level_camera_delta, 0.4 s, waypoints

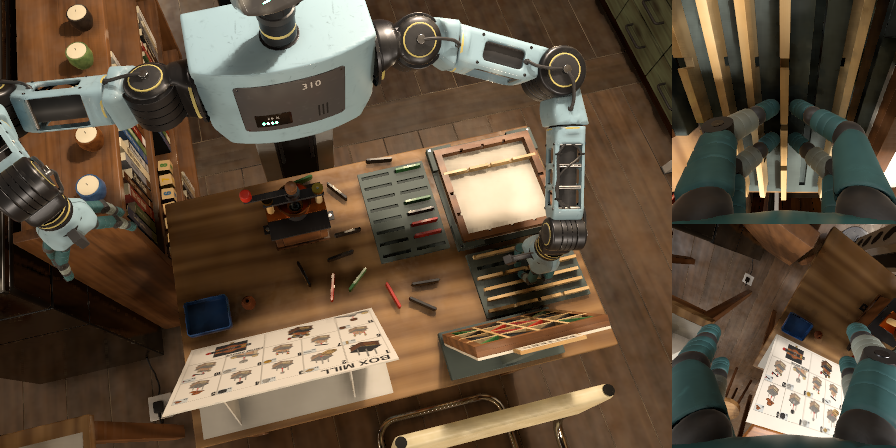R -439 879 307, 0 100 0, 73 0 68, 112, tips 19 -66 131, 19 66 131, -19 66 131, -19 -66 131. L 421 1216 359, 0 100 -1, -23 1 97, 8, tips 19 12 131, 19 -12 131, -19 -12 131, -19 12 131. Base. Camera 1232, -2 93 36, 100 2 0

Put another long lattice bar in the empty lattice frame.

R500500500r500500500 L500501500500500500492t500485493i500520490m500521490r500480490 B500500500
